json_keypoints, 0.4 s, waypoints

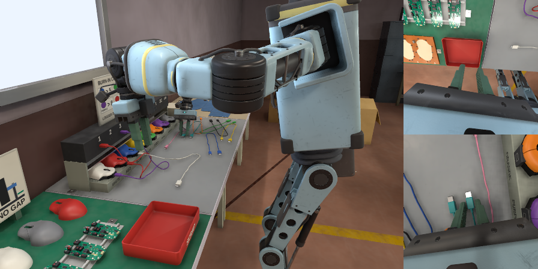R 524 -251 15, -2 42 -91, 100 5 0, 21. L 405 443 247, -15 2 -99, -17 -99 0, 28. Base. Camera 83 1078 526, 24 -91 -35, -97 -25 -1
{"right": {"points": [526.5, -301.2, 123.9, 503.1, -251.8, 15.1, 544.4, -249.5, 15.1]}, "left": {"points": [422.3, 440.4, 365.5, 400.9, 419.4, 246.9, 408.9, 466.5, 246.7]}, "base": [0.0, 0.0, 0.000]}

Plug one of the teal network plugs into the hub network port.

{"right": {"points": [526.7, -301.0, 130.5, 514.0, -251.3, 21.6, 534.0, -250.2, 21.6]}, "left": {"points": [422.9, 440.3, 366.0, 401.6, 419.3, 247.4, 409.6, 466.3, 247.2]}, "base": [0.1, 0.0, 0.000]}
